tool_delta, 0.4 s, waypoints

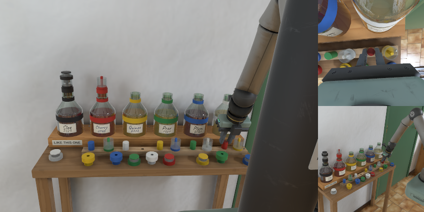R 287 431 805, -4 94 34, 99 0 10, 22. Base. Camera 1228, 2 35 94, 100 -6 0

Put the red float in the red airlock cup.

R524476444500500500497 B500500500
